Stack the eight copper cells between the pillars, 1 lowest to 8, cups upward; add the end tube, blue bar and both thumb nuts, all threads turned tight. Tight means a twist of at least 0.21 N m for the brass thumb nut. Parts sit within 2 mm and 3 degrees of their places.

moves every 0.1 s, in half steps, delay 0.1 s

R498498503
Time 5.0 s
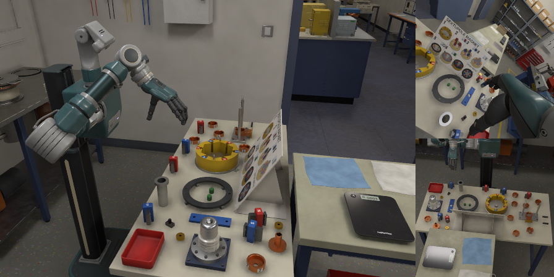C526 R466599498499600500599501487096t515488623i521606624m504606625r487607622l472604602e394594450

hold
Ri501500500r500489501l500498501
Ri502500500m501500500r500458494l502476507
Rm502500500r502436467l506446496
Rm502500500r503448447l507438468
Ri501500500r502476456l504462454
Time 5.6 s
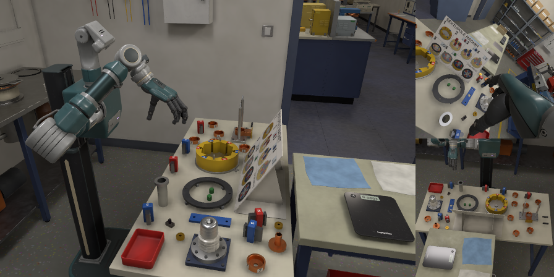C526 R466599498499600500599501487096t515488623i523605624m505606625r488564614l474578609e394594450

Rl502488462
Rl500500484
Rr500501495l501500494
R498500503r500500498
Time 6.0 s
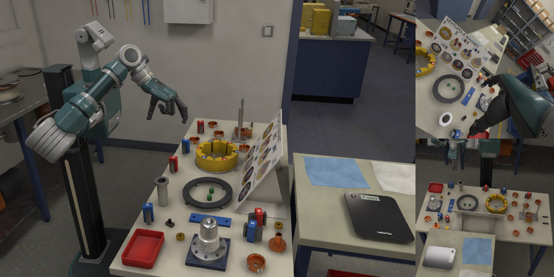C526 R466599498499600500599501487096t515488623i524605624m506606625r490540570l479539562e394594450

R498500506503500499500r500500498
R500500510504502501500r500500498
R503502514509504501500r500500498
R504504522513506502500
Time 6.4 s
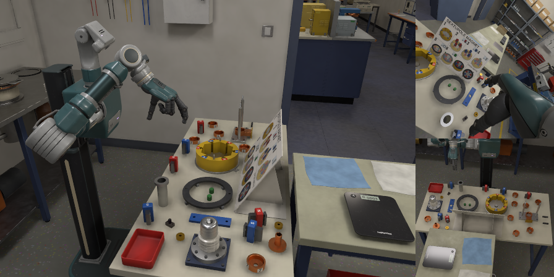C526 R466599498499600501599501487096t515488623i524605624m506606625r490540567l479539559e395594450

R503504527518508503500
R506502531519510504500
R507502536524510504500e505494503
R508504542529512508500e502494501
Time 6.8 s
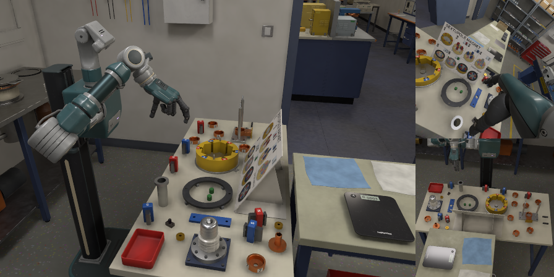C526 R468600504498599514598505481096t515488623i524605624m506606625r490540566l479539559e396594451

R508504545533516508500e503496502
R510502548536520511500e508496503
R510500553537522513500e509492504
R510500556540524516500e509494504
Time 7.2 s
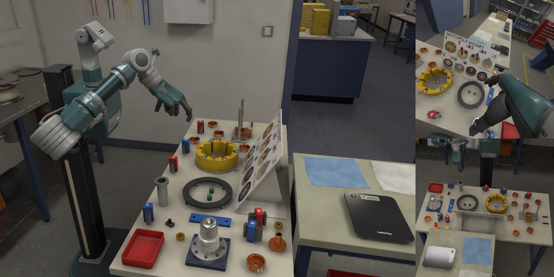C526 R470601514495593537595516472096t515488623i524605624m506606625r490540566l479539559e398592451

R509498557544526521500e509494504
R509496557546528525500
R512494560547532527500
R515494559549536531500e514494505
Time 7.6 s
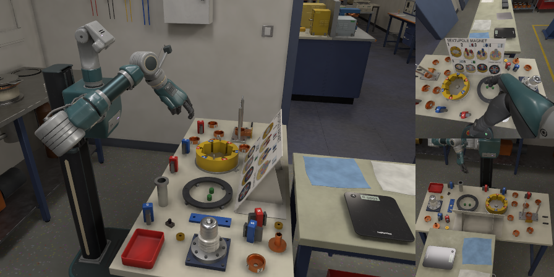C526 R473600526493576565585539464096t515488623i524605624m506606625r490540566l479539559e401590453

R516492557551538535500e511492505
R516488555552540541500e513492506
R520488552553544546500e514492507
R524488550552546551500e516492509
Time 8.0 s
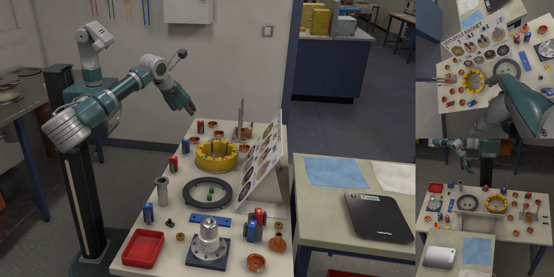C526 R477597539499545589560572464096t515488623i524605624m506606625r490540566l479539559e405588454

R526490547552548555500e516492509
R528492544553550561500e518492510
R530492538551550567500e518492510
R533496533550550571500e519492511
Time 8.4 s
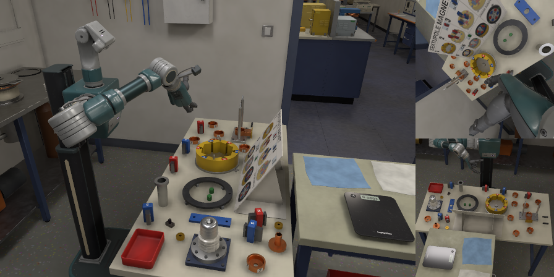C526 R484593550522511597515598485096t515488623i524605624m506606625r490540566l479539559e409585456

R536498529549552573500e519492511
R538504526549552577500e519492511
R537508523549552580500e518490512
R538512519548552582500
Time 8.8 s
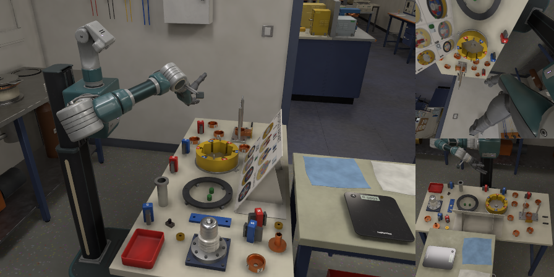C526 R494593555556498583464590526096t515488623i524605624m506606625r490540566l479539559e413583459

R539514514547552583500
R540516513547552586500
R541516514552552587500
R547510513559554587500
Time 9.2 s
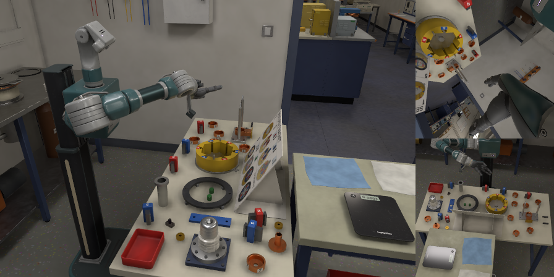C526 R504596557580516557442540571096t515488623i524605624m506606625r490540566l479539559e418580462

R562498509566560584500
R578476500570566568500e522486520
R586462489563566546500e520486521
R583460475548564529500e517490517
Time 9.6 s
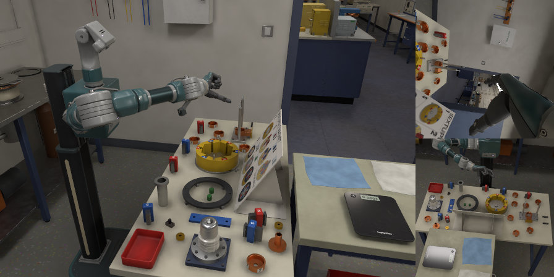C526 R518596557583543536476470592096t515488623i524605624m506606625r490540566l479539559e423577467

R575468462538562522500e517494517
R565480455532560520500e516494516
R559502443527564528500e517494517
R542518446519558532500e517494517
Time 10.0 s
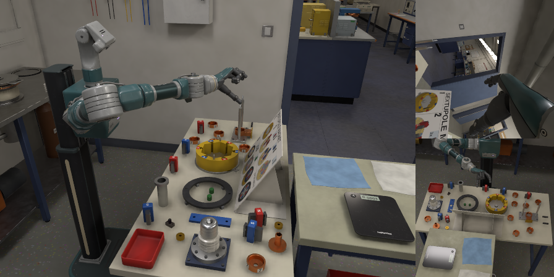C526 R534590549585551513523442578096t515488623i524605624m506606625r490540566l479539559e426575471

R524530451513552534500e516494516
R510540454511550537500e514494515
R497546459510546538500e513494516
R486548464509542540500e512492518
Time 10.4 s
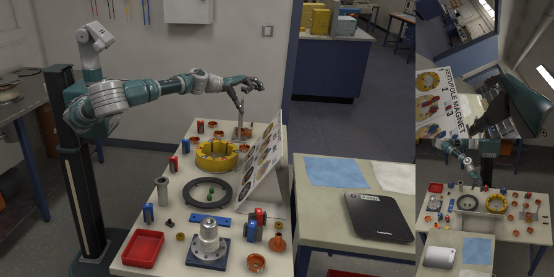C526 R541597536569571489565445553096t515488623i524605624m506606625r490540566l479539559e430573474

R478548468509542540500e512490518
R470546472510540538500e512490518
R467542474509540536500e510490517
R467534474510540531500e507488517
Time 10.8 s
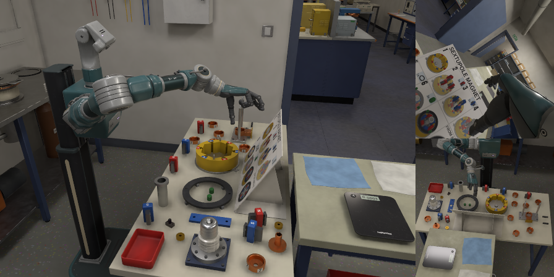C526 R536609528540589480590465525096t515488623i524605624m506606625r490540566l479539559e432571478

R467528477510540528500e507488517
R468524480509538526500e507490517
R468520483508536520500e507490515
R470516484506534516500e505492513
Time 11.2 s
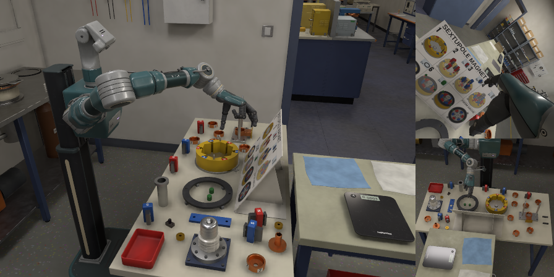C526 R528616523514597480599485495096t515488623i524605624m506606625r490540566l479539559e433568481

R474512489504528515500e505492513
R478508492502524511500
R483504493502520508500
R486502495501514506500
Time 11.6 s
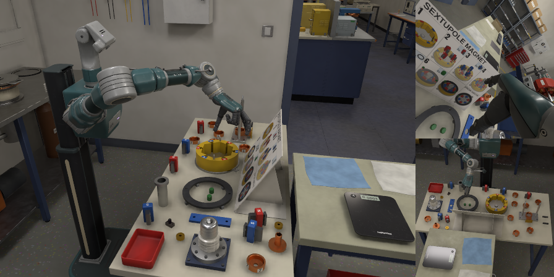C526 R522620520499598483596496473096t515488623i524605624m506606625r490540566l479539559e434566483

R489502498499508504500
hold
hold
R498498503500500500500
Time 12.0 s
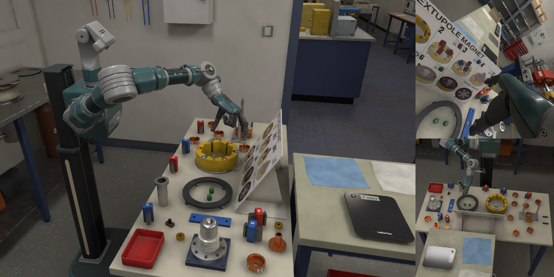C526 R520620519494598483594500466096t515488623i524605624m506606625r490540566l479539559e434566484

hold
hold
R497496505
hold
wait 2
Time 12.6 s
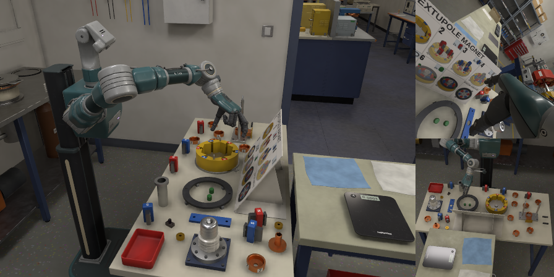C526 R520620519494598483594500466096t515488623i524605624m506606625r490540566l479539559e434566484

B500501501
B503507505
B507518514
R500500507500500500500 B511532524
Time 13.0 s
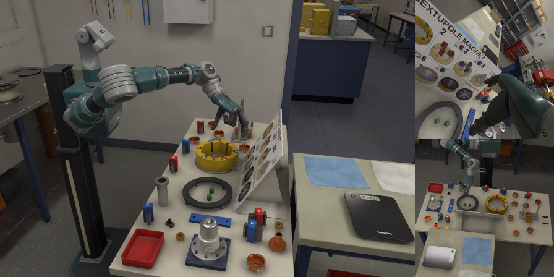C526 R521620522494599484594500467096t515488623i524605624m506606625r490540566l479539559e435566485

B515545533
B518554539
B520558543
B520559544
